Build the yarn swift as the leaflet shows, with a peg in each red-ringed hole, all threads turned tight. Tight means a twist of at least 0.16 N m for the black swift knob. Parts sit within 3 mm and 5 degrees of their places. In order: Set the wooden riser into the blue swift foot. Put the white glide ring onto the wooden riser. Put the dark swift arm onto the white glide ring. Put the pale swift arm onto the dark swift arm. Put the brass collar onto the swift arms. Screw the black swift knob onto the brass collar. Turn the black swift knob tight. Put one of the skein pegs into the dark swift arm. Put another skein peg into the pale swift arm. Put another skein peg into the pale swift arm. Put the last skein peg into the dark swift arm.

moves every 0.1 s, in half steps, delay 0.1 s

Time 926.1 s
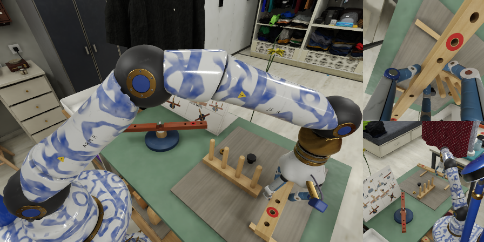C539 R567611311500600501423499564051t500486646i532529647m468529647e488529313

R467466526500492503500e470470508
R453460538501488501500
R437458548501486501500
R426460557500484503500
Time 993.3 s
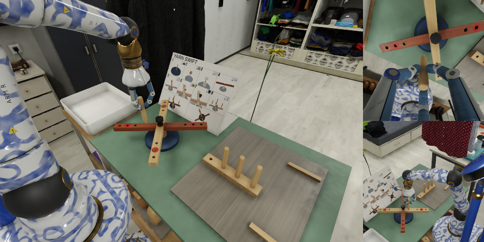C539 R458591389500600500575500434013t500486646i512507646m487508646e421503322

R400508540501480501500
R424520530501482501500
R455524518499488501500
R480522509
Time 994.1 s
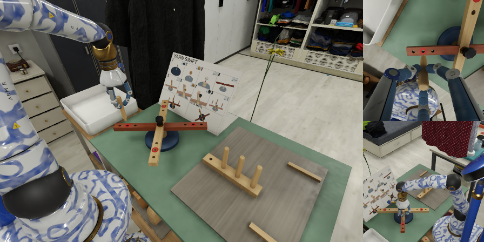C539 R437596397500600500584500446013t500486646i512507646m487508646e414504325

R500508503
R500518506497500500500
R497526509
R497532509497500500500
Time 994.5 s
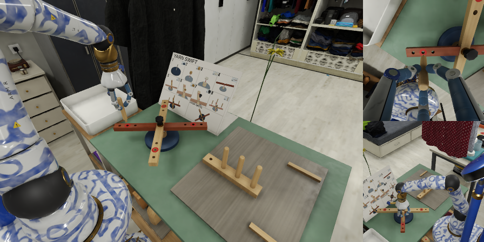C539 R437599398500600499584499446013t500486646i512507646m487508646e414505327

R499528504
R500522503
R501520499
R501520499
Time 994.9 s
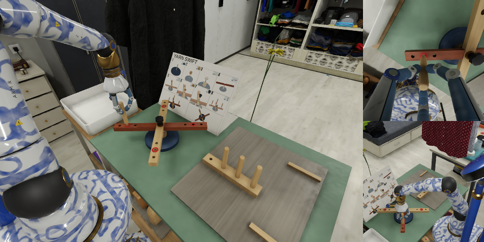C539 R437605399500600498584499446013t500486646i512507646m487508646e412507331

R500518500
R499514499
hold
hold
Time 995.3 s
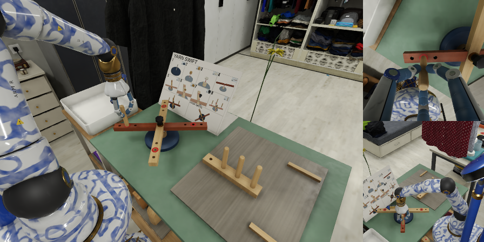C539 R437608399500600498584499446013t500486646i512507646m487508646e411508333

hold
Rt500504498i494497497m506497497
Rt500501500i499500500m501500500
Rt500499500i501500500m499500500
Rt500498500i501501500m499501500
Rt500498499i502501499m498501499
Rt500497500i502501500m498501500
Rt500493500i507504500m494504500
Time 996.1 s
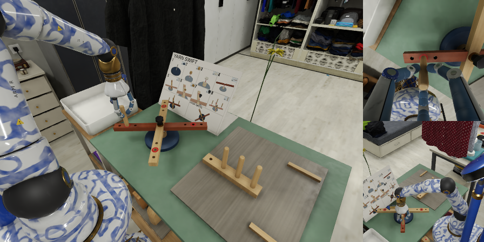C539 R437608399500600498584499446018t500483646i514508646m484509646e411508333

Rt500493500m495503500
Rt500495500
Rm498501500
hold
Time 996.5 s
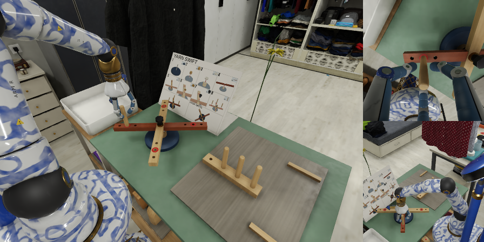C539 R437608399500600498584499446032t500476646i521512647m479512646e411508333

hold
R500486500
R501468501
R500448500
R503434497t500499500
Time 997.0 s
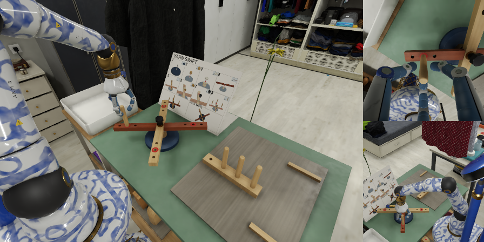C539 R437602399500600498584499446032t500476646i521512647m479512646e412507330

R518438493499498501500
R539452482
R571466466500498500500
R598476453e529490478
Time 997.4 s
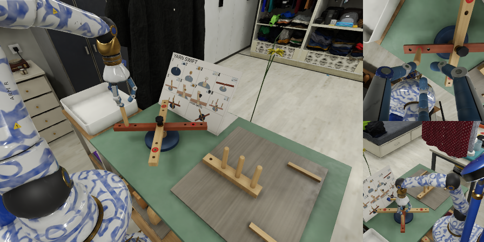C539 R443592396499600498585499447033t500475646i521512647m479512646e416504326

R615486447500496500500
R618492447
R621496444499496499500
R619500442
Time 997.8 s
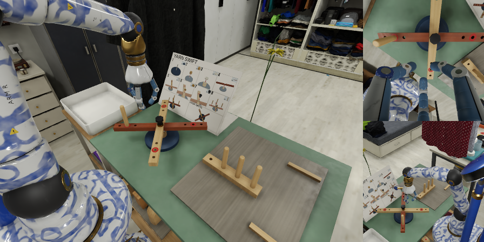C539 R467589385499600499586500449033t500475646i521512647m479512646e423503322

R621504444500498500500
R621508444501496499500
R619512445
R619514445500498497500
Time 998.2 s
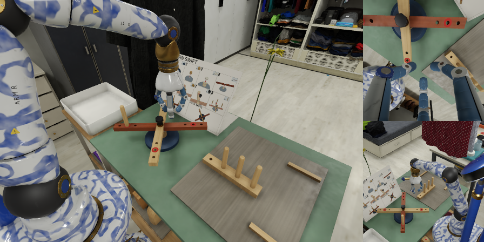C539 R494590373499600499587501451033t500475646i521512647m479512646e430504326

R619520445500496497500e558530550
R618524444
R612530447501498499500
R604536453501496499500
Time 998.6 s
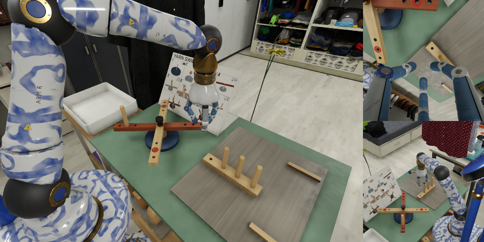C539 R519594361499600499588500453033t500475646i521512647m479512646e442510336

R584542462
R560544475
R534538485
R514528494501498499500
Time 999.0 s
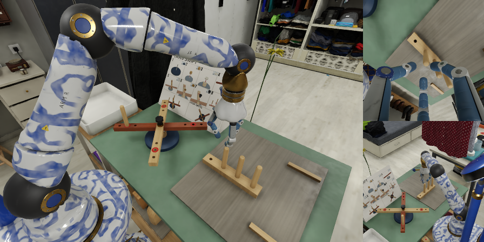C539 R536603353499600500589501455033t500475646i521512647m479512646e458519341

R504514499
hold
hold
hold
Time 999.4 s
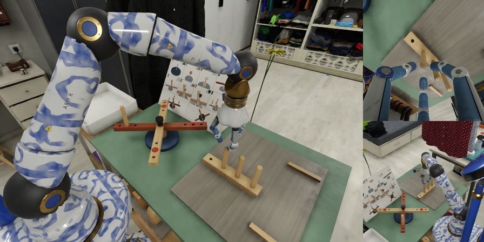C539 R537606353500600500590500456033t500475646i521512647m479512646e460520341

R499508499
R499520499
R500538500499500499500
R500550500
